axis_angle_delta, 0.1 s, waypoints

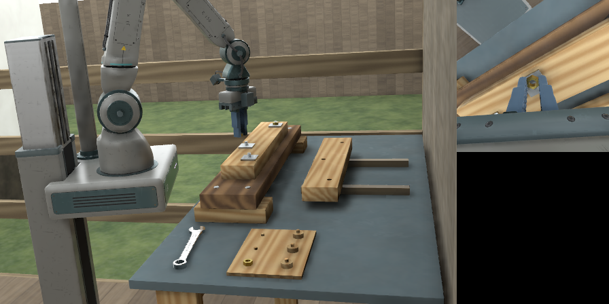R 370 94 156, -1 0 -100, 65 76 0, 16. Base. Camera 403 -1550 553, -4 96 -27, 100 2 -8

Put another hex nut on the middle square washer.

position: 0.3 -0.2 -0.1; rotation: -0.21 0.25 -0.95 0.6; gripper: 0.0
base: 0.0 0.0 0.0
